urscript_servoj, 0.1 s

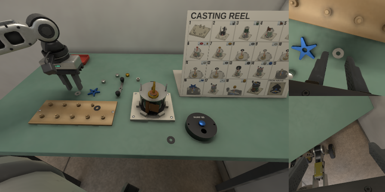R joints 130 64 -103 95 -71 112 -148, 400 -357 1075, 0 0 -100, 0 -100 0, 110. L joints 117 88 -114 112 92 -92 46, 351 418 890, 0 0 -100, -36 93 0, 31. Torso joints 328. Base. Head 22 45. Camera 115 30 1203, 65 26 -71, 37 -93 0
servoj([2.2628, 1.1239, -1.7930, 1.6540, -1.2338, 1.9470, -2.5799]) # right
rq_move(0) # right
servoj([2.0404, 1.5312, -1.9956, 1.9601, 1.6056, -1.6058, 0.7986]) # left
rq_move(184) # left
set_torso([0.328])
set_base([0.000, 0.000, 0.0000])
set_head([0.3794, 0.7903])

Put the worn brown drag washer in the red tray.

servoj([2.1516, 1.4650, -1.9650, 1.9847, 1.7001, -1.7161, 0.8886]) # left
set_base([0.000, 0.000, 0.0001])
